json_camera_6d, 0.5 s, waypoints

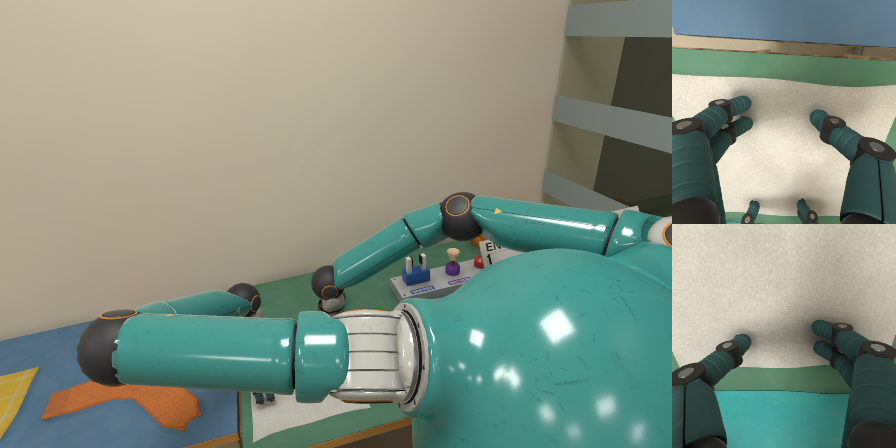R 6 328 937, 9 88 47, -24 -44 87, 61, tips 0 -42 145, 12 35 147, -12 38 147. L -164 363 907, 11 89 45, -23 -42 88, 58, tips 0 35 145, 12 -40 146, -12 -40 147. Base. Camera 1535, -10 -88 -46
{"right": {"position": [0.006, 0.328, 0.937], "rotation": [-0.967, 0.192, -0.165, -0.235, -0.440, 0.867], "gripper": 0.061, "thumb": [0.000, -0.042, 0.145], "index": [0.012, 0.035, 0.147], "middle": [-0.012, 0.038, 0.147]}, "left": {"position": [-0.164, 0.363, 0.907], "rotation": [-0.967, 0.199, -0.160, -0.231, -0.415, 0.880], "gripper": 0.058, "thumb": [0.000, 0.035, 0.145], "index": [0.012, -0.040, 0.146], "middle": [-0.012, -0.040, 0.147]}, "base": [0.000, 0.000, 0.000]}

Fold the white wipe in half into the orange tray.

{"right": {"position": [0.007, 0.331, 0.938], "rotation": [-0.967, 0.195, -0.164, -0.236, -0.442, 0.865], "gripper": 0.019, "thumb": [0.000, -0.014, 0.139], "index": [0.012, 0.015, 0.142], "middle": [-0.012, 0.018, 0.143]}, "left": {"position": [-0.164, 0.365, 0.909], "rotation": [-0.967, 0.201, -0.159, -0.231, -0.417, 0.879], "gripper": 0.000, "thumb": [0.000, -0.001, 0.136], "index": [0.012, -0.005, 0.140], "middle": [-0.012, -0.005, 0.140]}, "base": [0.000, 0.000, 0.000]}
